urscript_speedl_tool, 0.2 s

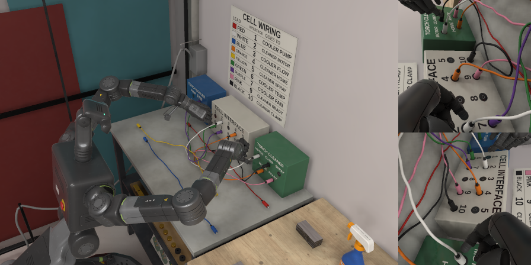R 202 1078 1298, 67 72 17, -26 1 96, 18, tips 15 24 124, 15 71 125, 6 43 73, -10 40 65, -21 38 58. L 36 1078 1587, 47 73 50, -72 -1 69, 20, tips 15 -23 124, 15 -71 126, 7 -44 72, -10 -40 65, -21 -40 57. Base. Camera 1215, 0 59 81, 100 0 0

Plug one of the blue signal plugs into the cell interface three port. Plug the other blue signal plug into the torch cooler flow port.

speedl(in_tool([0.079, -0.145, -0.097, 0.47, -0.02, 0.49]), a=5) # right
rq_move(206) # right
set_thumb([0.000, 0.000, 0.000]) # right
set_index([0.000, 0.000, 0.000]) # right
set_middle([-0.001, -0.001, 0.005]) # right
set_ring([0.000, 0.000, 0.000]) # right
set_little([0.000, 0.000, 0.000]) # right
speedl(in_tool([0.080, 0.153, -0.092, -0.47, -0.01, -0.47]), a=5) # left
rq_move(204) # left
set_thumb([0.000, -0.005, -0.001]) # left
set_index([0.000, 0.000, 0.000]) # left
set_middle([-0.002, 0.000, 0.005]) # left
set_ring([0.000, 0.000, 0.005]) # left
set_little([-0.003, 0.000, 0.007]) # left
set_base([0.000, 0.000, 0.00])
